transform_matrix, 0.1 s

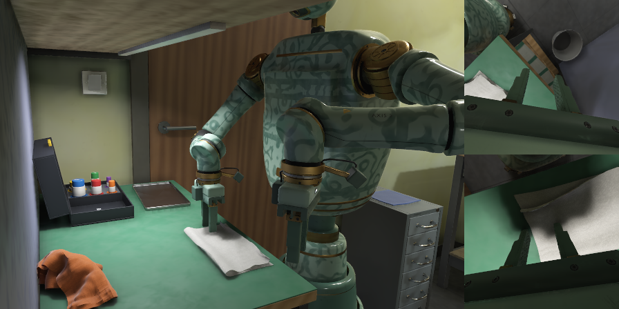R 336 -80 16, 0 5 -100, 8 100 5, 40. L 378 331 131, 0 0 -100, 80 59 0, 40. Base. Camera 764 761 404, -50 -85 -19, -86 50 3
right matrix: -0.996 0.084 0.002 0.336 0.084 0.995 0.051 -0.080 0.002 0.051 -0.999 0.016; gripper: 0.040
left matrix: -0.594 0.804 0.004 0.378 0.804 0.594 -0.003 0.331 -0.005 0.002 -1.000 0.131; gripper: 0.040
base: 0.000 0.000 0.000

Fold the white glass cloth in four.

right matrix: -0.997 0.083 0.004 0.337 0.084 0.995 0.052 -0.080 0.000 0.052 -0.999 0.011
